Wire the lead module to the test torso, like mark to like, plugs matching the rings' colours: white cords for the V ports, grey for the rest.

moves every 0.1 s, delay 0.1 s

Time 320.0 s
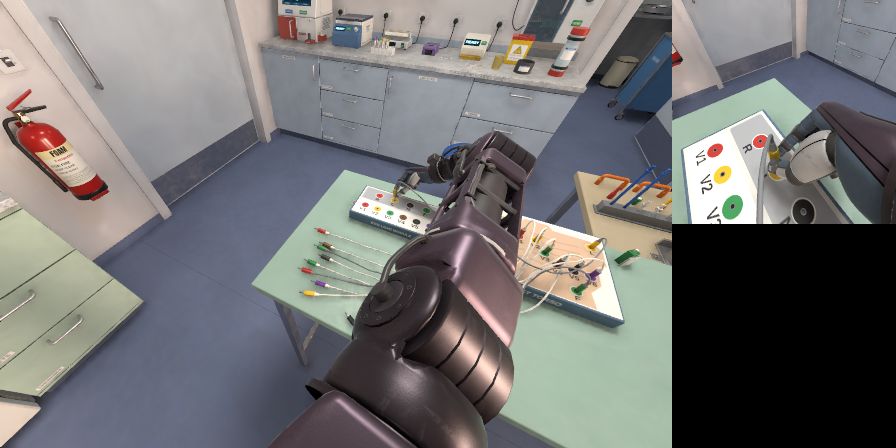C548 R546628395438574474479516596001t513530604i513548606m505538552r492536547l482535543e559561330 E444548

hold
R501500496505500500500
R502501495509500501500
R501502495
R499503497502500500500
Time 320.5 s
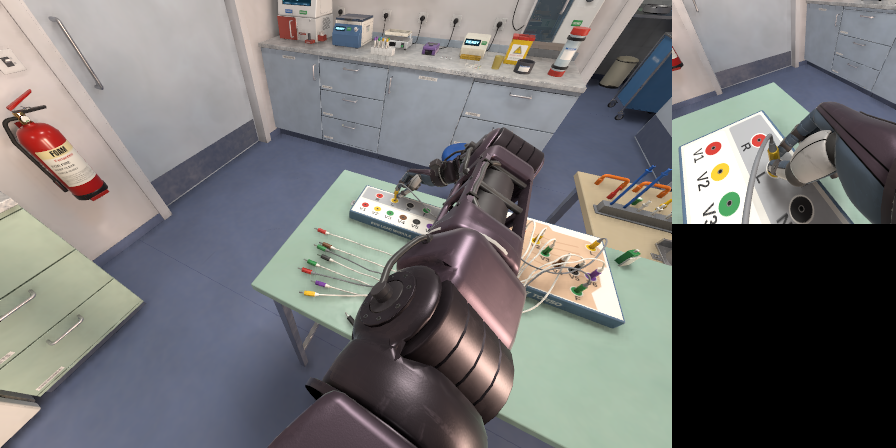C548 R547629394437575480479509597001t513530604i513548606m505538552r492536547l481535543e560559329 E444548

R498503499
R498504499500500500500t501514495i503485494
Rt501516494i503483493
Rt500518493i503481492
Rt500521492i503479491
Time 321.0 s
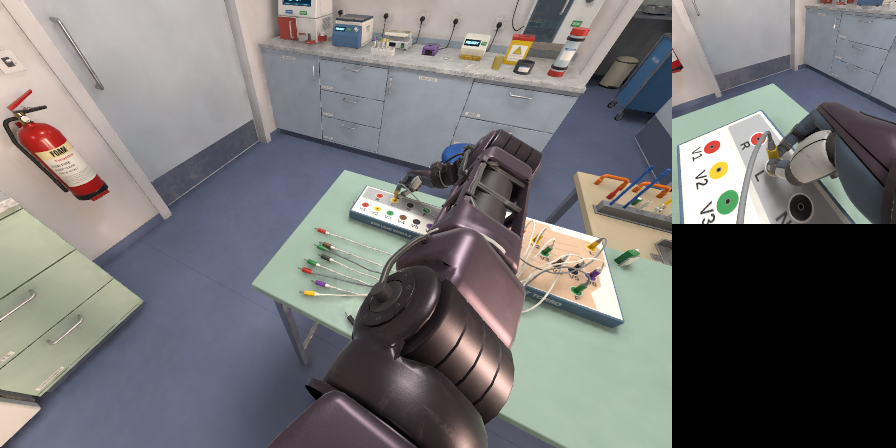C548 R547630394437575481479508598001t514530604i514548606m505538552r492536547l482535543e560560329 E444548

Rt501522491i504478490
Rt501523490i504476489
hold
hold
hold
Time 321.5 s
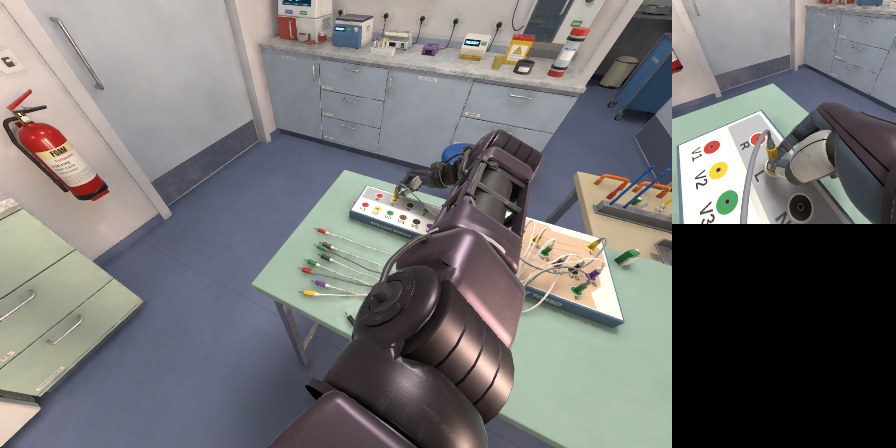C548 R547630394437575481479508598000t515531604i513547606m505538552r492536547l482535543e560560329 E444548

R498500498
R498497498
R498495499
R498493499t500519492i504479491
Rt499513495i503486494
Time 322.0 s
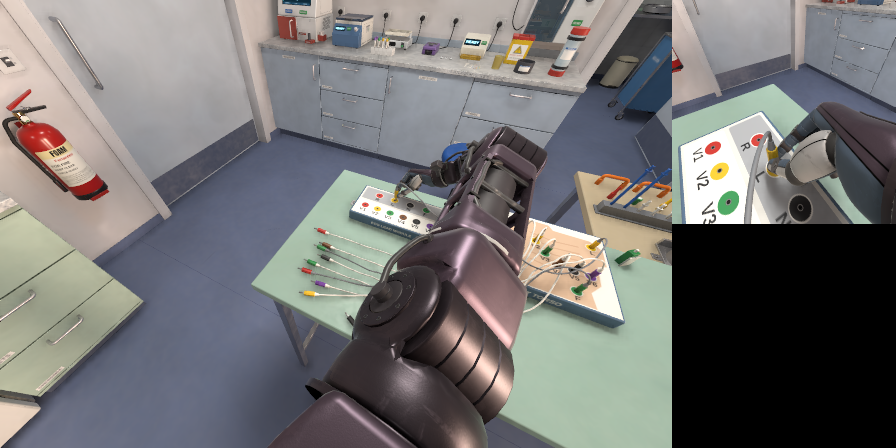C548 R547628394437575480479508598000t514531604i513547606m505538552r492536547l482535543e561558328 E444548

Rt499511497i502488496
hold
Rt502511496
hold
hold
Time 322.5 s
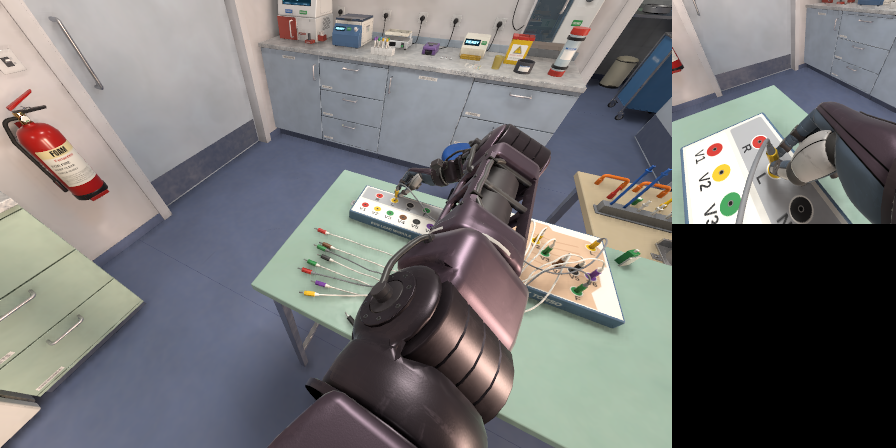C548 R547628394437575480479508597000t511530604i513548606m505538552r492536547l482535543e561557328 E444548

hold
R499492499
R499484499t503511497i502489496
R499482499501499500500t504510497e508492494
R498483498502498499500
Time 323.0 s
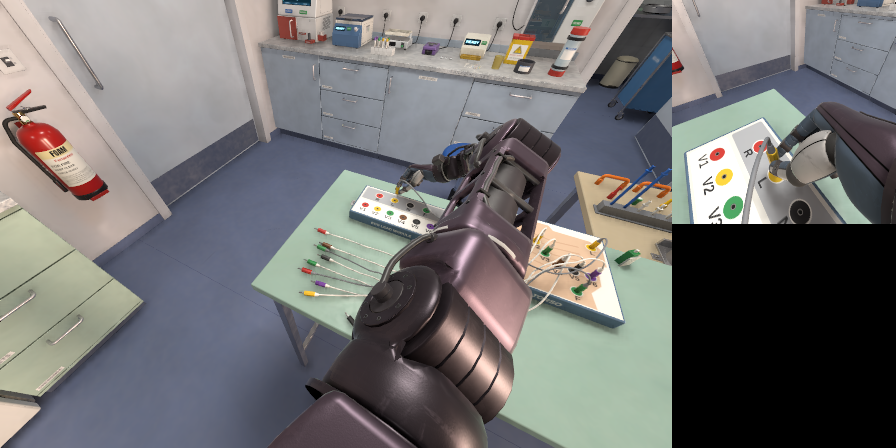C548 R547624394437575480479508597001t511530604i513548606m505538552r492536547l482535543e562555327 E444548

R498481498504495497500t503510497i502490496m500499501
R498478498507490495500i501491497r500500501
R497476494512484494500
R497477488516479492500
R496484479519477491500
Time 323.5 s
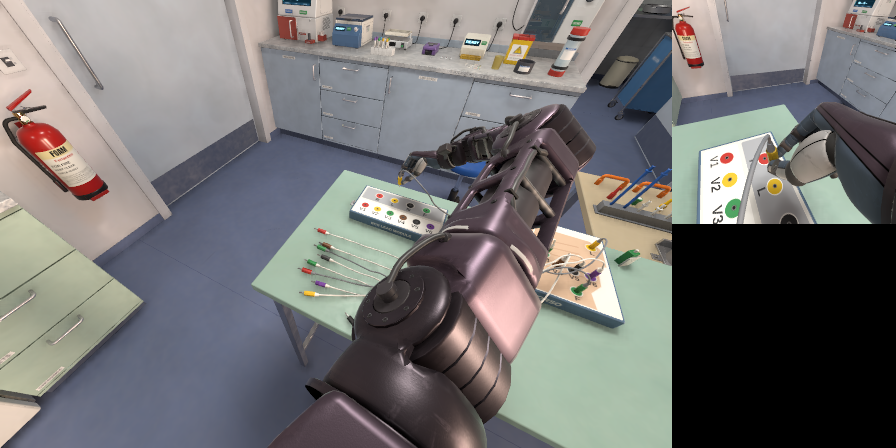C548 R547613392447583481462496592000t513530604i513548606m505537553r492536548l481535543e567549323 E444548

R495492473521475491500
R494497471521475491500t501510497i502490496
R492499471521475491500t501512497i502488496
R490500471522475491500t501513496i502486495
R490501471522475492500t502515495i503485495r500500499
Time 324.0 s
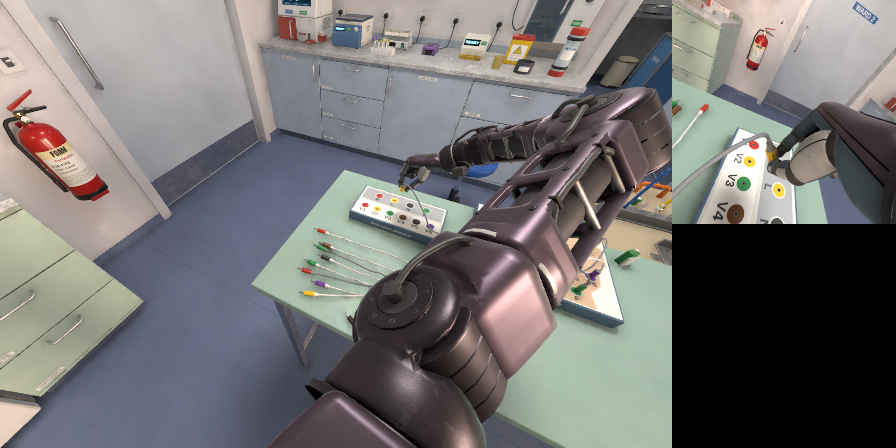C548 R544611379468595498423476559000t513530605i513548606m505537553r492536548l482535543e575540313 E444548

R491505472522475493500t502516494i503483493
R491510473523475493500t502518493i503482492
R491515476523475493500
R492519479523475494500t501513495i501488495m500500499e511519488
R493523482523476494500t502511496i499489496e510523490
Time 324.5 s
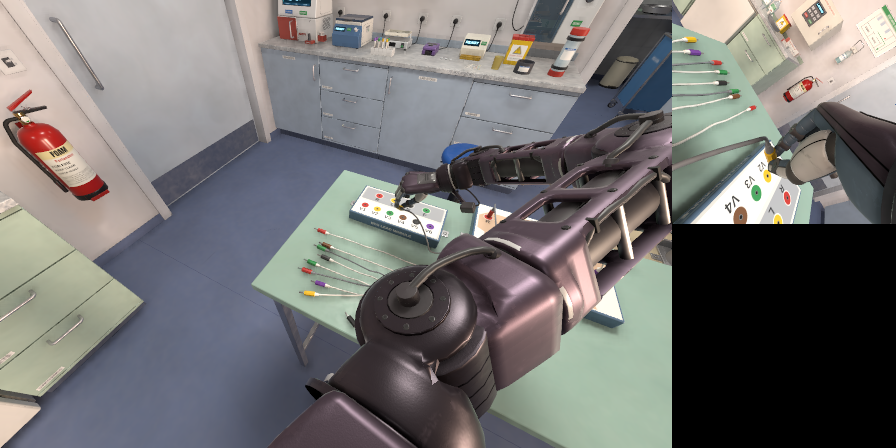C548 R540616366476593526404473506000t512531604i517547606m505537553r492536547l482535543e582541303 E444548

R494524485524476495500t503509497i499491496
R495524487524476495500i501490497m500500501
R495523488523477496500t503511497i502488496m500500501
R495520489520481497500t501513496i502487496
R496518491517484498500t500510496i502489495
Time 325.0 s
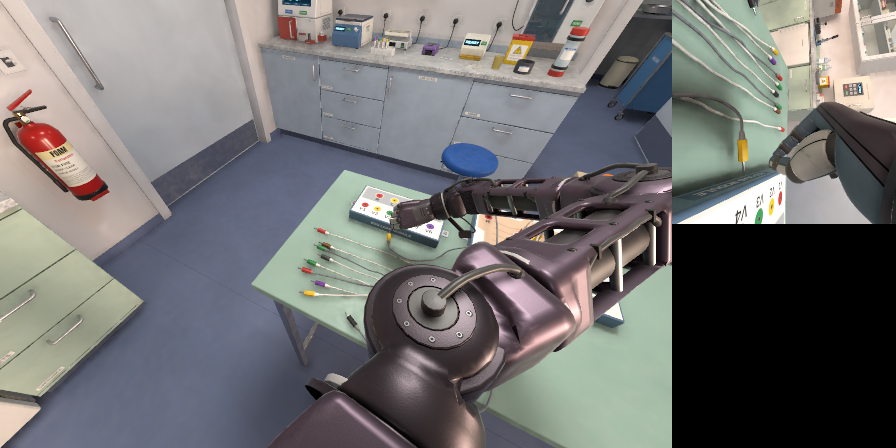C548 R538628359465578553411490456000t514535604i514543605m505537553r492536547l482535543e586554298 E444548

R497516492512489498500t500511495i503487494m500500499
R497515494507493499500t501513494i503485493
R497516496503497499500t501513495
R498517499
R499515500
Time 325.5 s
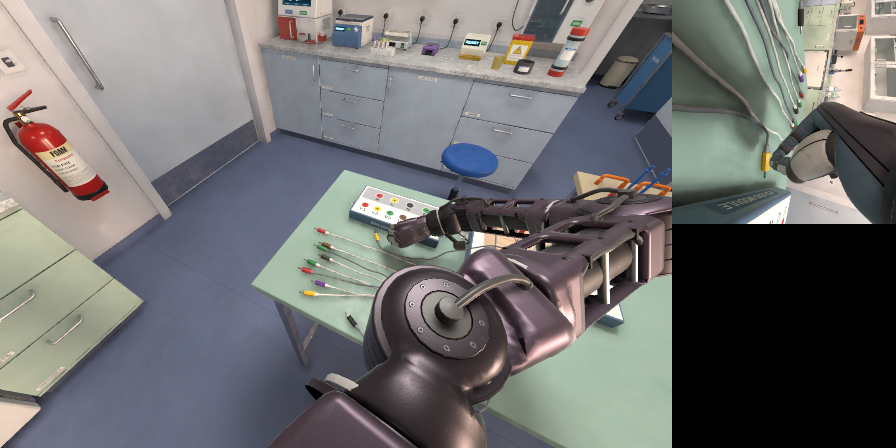C548 R536637357458569559418500442000t514535603i514542605m505537552r492536547l482535543e587562297 E444548

R499511500i503486494
R499506500t500506497i501493497m500500502r500499501l500500501
R499502499t499495500i499506500m500499504r500499503l501498504
Rt499487501i499514501m500499508r500497506
Rt499487501i499515501m500499505r500498507l500499503
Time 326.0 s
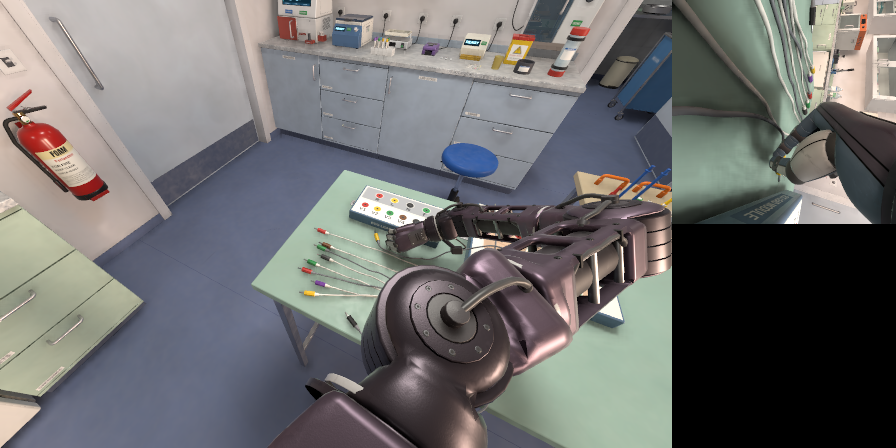C548 R536641357459569559418500442000t513533603i514544605m505537555r492535549l482534545e586565298 E444548

Ri499511501r500499505l500500501
Rt500496500m500500502l500500501
Rr500500501l500500501
R499498500500499500500r500500501
R499490500500498500500m500500502l500500501
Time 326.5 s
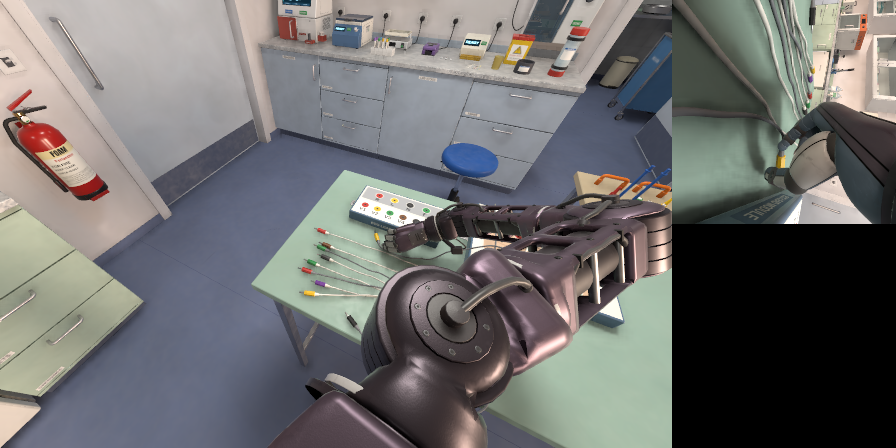C548 R537641357459570559418500442013t513522604i513558606m506536561r492534555l482534548e586565298 E444548

R499482499499496499500t500501500i500499500l501499502
R501481497499494499500t500505499i500495499m500500501
R502484497499492499500t500503500i500498500
R501491499t500504499i500495499
R499497500500498500500t500500501i500501501
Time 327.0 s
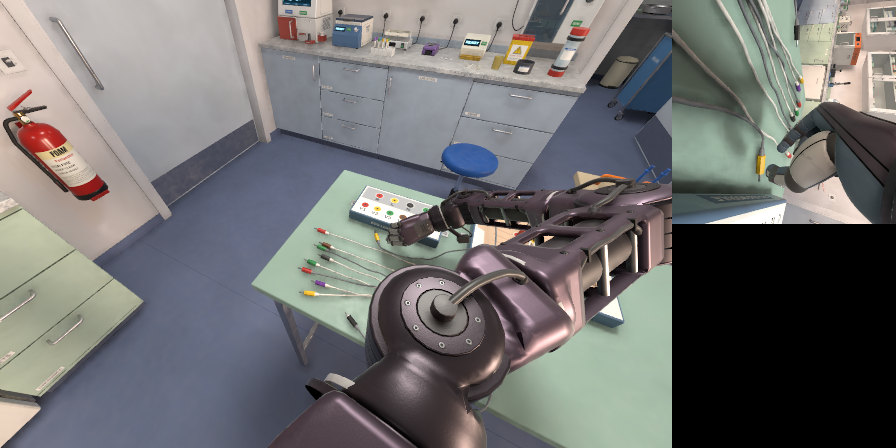C548 R537633356454571553424500435008t513525604i513555605m506536562r492534556l482533550e586559299 E444548

Rt500503500i500495499r500500499
Rt500499501i500502501r499500500
R498497500500501500500i500501500r499500500
R498484500499505501500t500499500r500500501e505494490
R498468500499509501500
